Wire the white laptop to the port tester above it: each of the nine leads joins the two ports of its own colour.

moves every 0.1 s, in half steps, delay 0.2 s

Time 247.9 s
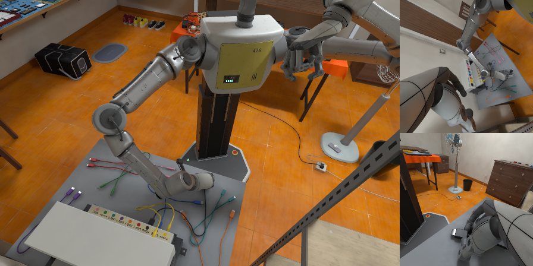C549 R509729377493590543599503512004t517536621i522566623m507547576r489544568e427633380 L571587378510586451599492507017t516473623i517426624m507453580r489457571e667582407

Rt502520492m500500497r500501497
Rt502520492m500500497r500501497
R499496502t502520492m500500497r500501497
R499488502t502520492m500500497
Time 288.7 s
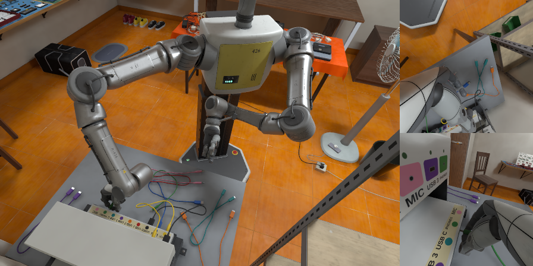C549 R419717337488593464410504543000t518542622i519559624m507547572r489544566e417604386 L516687378482500402500400500017t516473622i517426623m507453580r489456571e588635383

R509496524495496502500t500499500i500501500r500500501
R508494526495498502500t500502500i500498500m500500502
R508494526495498502500i500498500
R507494523497498503500
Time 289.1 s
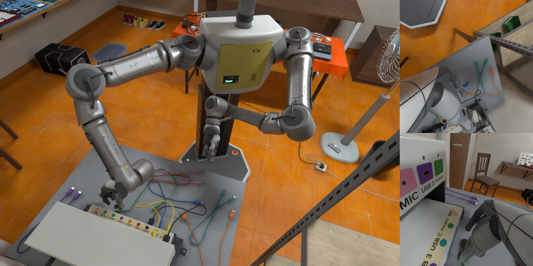C549 R419716339487591461409504541009t517532622i518569623m507547579r489544572e416603388 L516687378482500402500400500017t516473622i517426623m507453580r489456571e588635383

R504496515
hold
hold
hold
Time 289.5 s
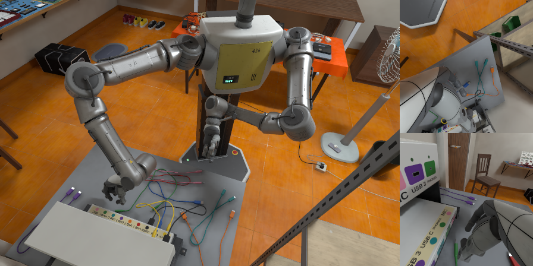C549 R420715343486590459408504539007t517534622i518568623m507547580r489544571e415603389 L516687378482500402500400500017t516473622i517426623m507453580r489456571e588635383

Rt500503500i500497500
Rt501505500i501496500
Rt501505500i501495500
Rt501505500i501495500
Rt501505500i500495500
